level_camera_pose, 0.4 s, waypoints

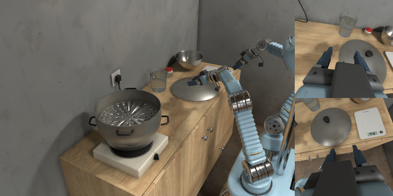R 536 821 1671, -54 77 34, 54 1 84, 56. L 242 853 1551, -67 48 57, 63 -3 77, 71. Camera 1735, -3 53 85, 100 5 0
R634705668446577534554501584056 L561713638433548557563497577071

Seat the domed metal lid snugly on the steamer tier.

L577726671447542574581501558071
